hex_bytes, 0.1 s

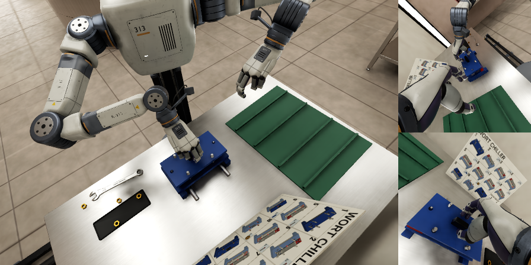R -90 623 358, 2 100 -1, 61 -2 -79, 34, tips 15 22 124, 24 71 125, 6 71 126, -10 41 65, -22 40 58. L 120 493 517, 0 100 0, 78 0 63, 70, tips 15 -5 125, 24 -89 125, 6 -89 125, -10 -40 66, -22 -40 59. Base. Camera 745, -9 82 57, 99 10 0

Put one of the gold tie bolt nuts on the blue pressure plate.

7FF8017908097F6800A4A8008008008008008008008008008008008008097FF80D80080080080080080044A800800800800800800800800800800800800800800800800800800
